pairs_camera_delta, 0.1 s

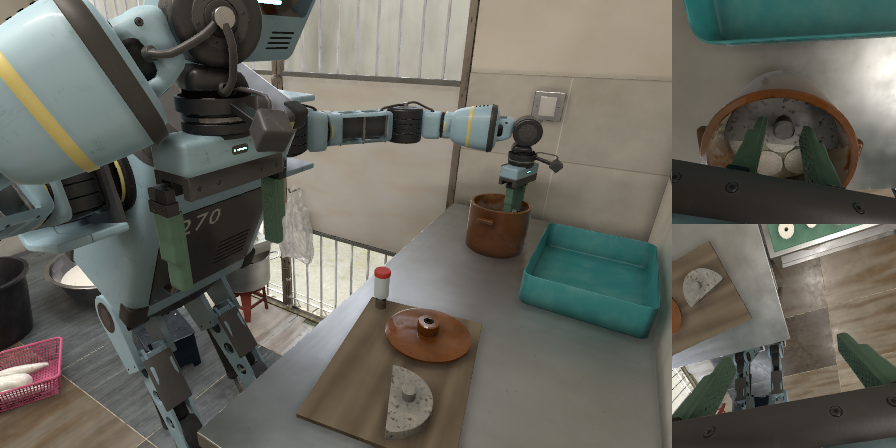R -104 27 423, -1 92 40, -58 32 -75, 110. L 479 -44 1147, -1 92 40, -76 25 -59, 36. Base. Camera 540, 1 -92 -40

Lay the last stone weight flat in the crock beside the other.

R: position x=+0 y=+0 z=+0 | L: position x=-6 y=-31 z=-23 rotation rx=+0.0 ry=-0.2 rz=-0.1 grip=+14 | base forward=+0 left=+0 turn_left=+0.0
